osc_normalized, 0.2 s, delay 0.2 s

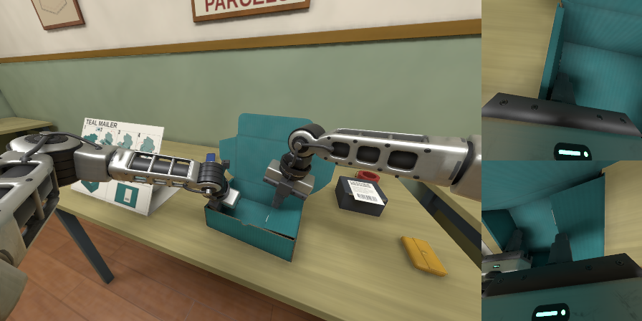R 488 62 94, 10 23 -97, -8 -97 -23, 0. L 502 228 24, 51 8 -86, -8 -99 -13, 0. Base. Camera 123 31 410, 83 32 -45, 36 -93 0

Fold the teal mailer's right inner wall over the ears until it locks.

[-0.014, -0.067, -0.102, -0.155, -0.146, -0.036, 1.00, 0.000, 0.000, 0.000, 0.000, 0.000, 0.000, 1.00, 0.000, 0.000, 0.000]
